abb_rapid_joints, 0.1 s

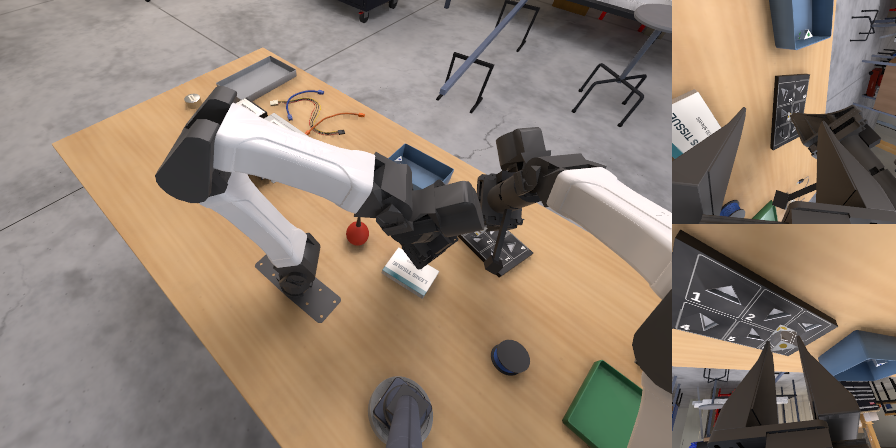R joints 48 36 73 44 96 14, 400 62 57, 38 25 -89, -53 85 1, 27. L joints 57 -26 136 38 122 -64, 297 166 139, 69 -8 -72, 66 -32 68, 75. Camera -105 47 634, 43 37 -82, 65 -76 0
T_ROB_R: MoveAbsJ [47.8,35.9,73.3,44.3,96.4,14.4], vmax, fine, tool0;
T_ROB_R: g_MoveTo 26.7;
T_ROB_L: MoveAbsJ [56.6,-26.1,135.8,38.3,122.3,-63.5], vmax, fine, tool0;
T_ROB_L: g_MoveTo 75.0;

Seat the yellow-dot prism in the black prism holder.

T_ROB_R: MoveAbsJ [47.8,35.9,75.9,41.6,96.8,13.8], vmax, fine, tool0;
T_ROB_R: g_MoveTo 25.4;
